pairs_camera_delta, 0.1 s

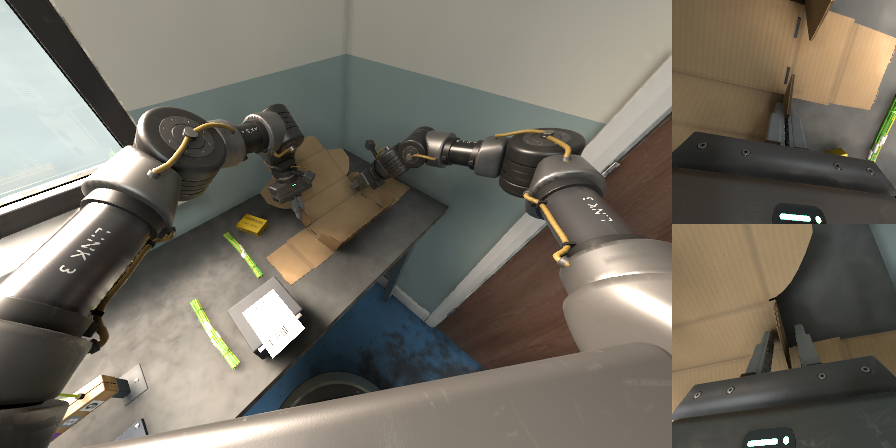R 75 -145 809, -44 14 89, 73 -52 45, 30. L -108 -31 691, 21 79 58, -72 53 -46, 2. Base. Head -9 49. Camera 554, 0 -65 -76

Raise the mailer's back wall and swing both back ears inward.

R: position x=+18 y=-6 z=-36 rotation rx=-0.5 ry=+0.3 rz=+1.1 grip=+11 | L: position x=+3 y=+3 z=+0 rotation rx=+2.5 ry=-2.0 rz=+2.3 grip=-2 | base forward=+0 left=+0 turn_left=+0.0
